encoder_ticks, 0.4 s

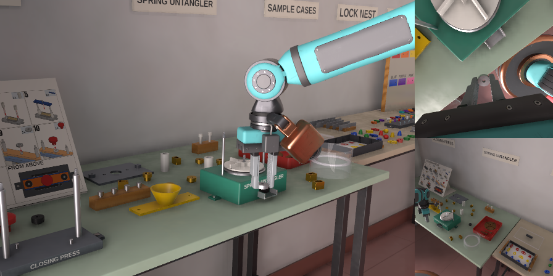R joints -30 -15 128 0 67 -121, 419 207 71, 0 0 -100, -49 -87 0, 25. Camera -207 982 396, 70 -68 -23, -69 -72 2
1708,1877,3502,2050,2813,674,25

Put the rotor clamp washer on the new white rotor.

1822,1920,3408,2048,2863,704,19
